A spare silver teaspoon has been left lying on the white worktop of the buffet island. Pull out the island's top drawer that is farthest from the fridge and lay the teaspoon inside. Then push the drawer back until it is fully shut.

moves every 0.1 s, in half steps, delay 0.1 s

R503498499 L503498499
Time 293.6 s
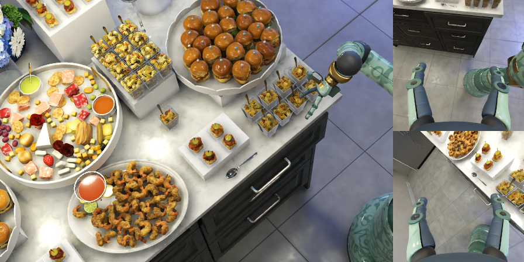C563 R533859443431564465493542590083t500451596i500549597e579880495 L611874352442566549569507572083t500550596i500451597e676891313

hold
R503498502 L503500502
L503500502
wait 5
R503502499t500501500i500499500
R503514499502500501500t500508499i500489497
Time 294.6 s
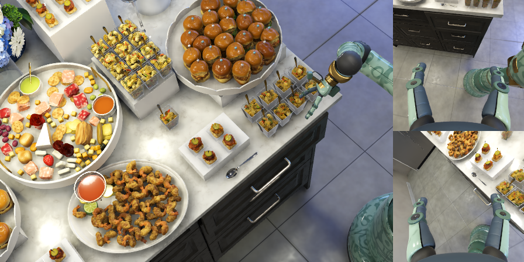C563 R533859443431564465493542590083t500451596i500549597e579880495 L612874352442566549569507572083t500550596i500451597e677891313

R502530501506498501500t500512496i500488496
R502552501509496500500t500511494i500489493
R502574501511496501500t500510492i500488490
R501592498515494502500t500513491i500489491
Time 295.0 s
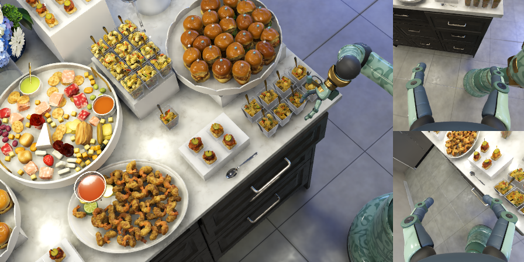C563 R532866443431565466491539592064t500462593i500536594e581884496 L612874352442566549569507572083t500550596i500451597e677891313

R501600498519494504500t500511493i500490494
R498604495519494504500t500508496i500490497e545540509
R498606492520494502500t500509498i500494499e542526512
R497606489520494502500t500507500i500495500e531518506
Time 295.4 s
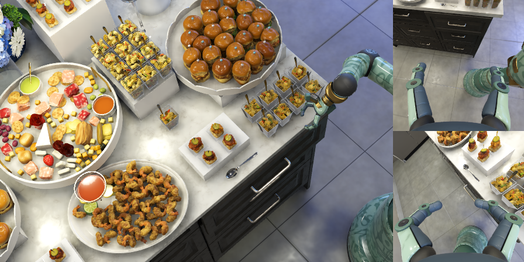C563 R532887442431567472487527595037t500475585i500523585e589895497 L612874352442566549569507572083t500550596i500451597e677891313

R493604487520494502500t500505499i500499499e520514504
R493598484521492503500t500505498i500493497e506502501
R494588485526490503500t500500501i500498500e491492500
R494574485530490503500t500498501i500497500e476482498
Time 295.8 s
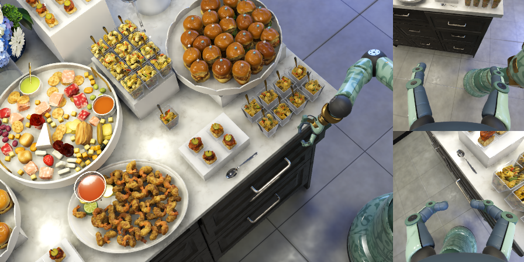C563 R530909440432570479482512598025t500483583i500518584e594898498 L612874352442566549569507572083t500550596i500451597e677891313

R494562485532490504500t500503499i500491497e461474492
R494556483534488505500t500499500i500501501
R495556484535488503500t500500501e452482480
R494554485535488503500t500498501e459504470
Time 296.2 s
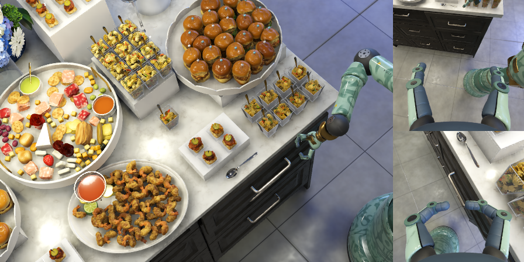C563 R528924436431572490474488596017t500484583i500512582e587893497 L612874352442566549569507572083t500550596i500451597e677891313

R493554484535488503500e467522465
R494554483535488503500e476538461
R493554480535488503500e486552455
R494552478535488503500e492558452
